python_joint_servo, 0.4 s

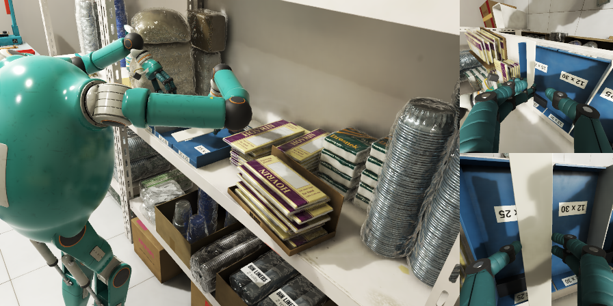R joints 68 75 -48 106 93 -80 -25, 481 -256 941, 10 24 -96, 33 91 26, 46, tips 0 -32 145, 12 31 147, -12 31 147. L joints 80 33 -41 107 83 -76 -22, 421 -101 1048, 3 -67 -74, 26 72 -64, 28, tips 0 23 146, 12 -22 147, -12 -22 147. Torso joints 464. Base. Camera -595 -968 1564, 75 43 -50, 52 -85 5
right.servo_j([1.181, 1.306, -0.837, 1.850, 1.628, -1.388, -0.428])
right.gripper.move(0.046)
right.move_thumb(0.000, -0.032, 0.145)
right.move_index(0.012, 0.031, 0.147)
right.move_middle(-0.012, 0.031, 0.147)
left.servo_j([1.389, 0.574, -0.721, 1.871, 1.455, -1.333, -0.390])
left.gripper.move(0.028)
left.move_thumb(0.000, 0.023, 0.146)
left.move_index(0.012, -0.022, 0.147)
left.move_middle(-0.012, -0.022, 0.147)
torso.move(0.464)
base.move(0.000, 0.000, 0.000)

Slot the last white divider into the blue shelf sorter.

right.servo_j([0.953, 1.402, -0.671, 1.930, 1.843, -1.016, -0.569])
right.gripper.move(0.031)
right.move_thumb(0.000, -0.024, 0.144)
right.move_index(0.012, 0.025, 0.146)
right.move_middle(-0.012, 0.025, 0.146)
left.servo_j([1.371, 0.520, -0.766, 1.837, 1.396, -1.291, -0.394])
